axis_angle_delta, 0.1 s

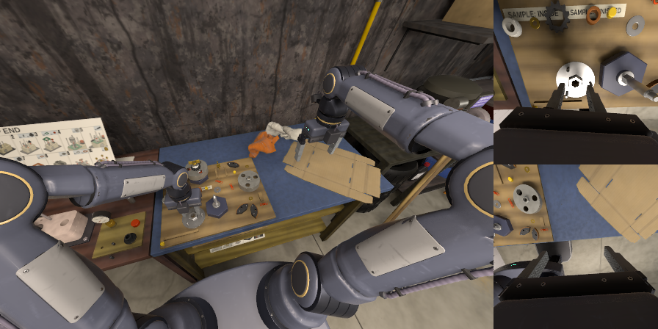R 373 -340 280, 0 0 -100, 0 -100 0, 110. L 397 102 61, -1 0 -100, -12 -99 0, 42. Base. Camera 48 -22 666, 65 -18 -74, -27 -96 0

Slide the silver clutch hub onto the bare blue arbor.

right position: 0.0 0.0 0.0; rotation: -0.33 -0.94 -0.09 0.1
left position: 0.1 0.0 -0.4
base: 0.0 0.0 0.0
